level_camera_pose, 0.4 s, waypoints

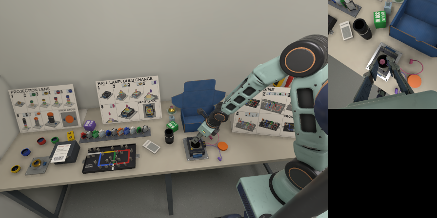R 143 788 605, -27 93 24, 65 -1 76, 31. Base. Camera 896, -4 68 73, 100 5 0
R536697401473593524565499576031 B500500500

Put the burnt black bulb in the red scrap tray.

R536698401473593524565499576031
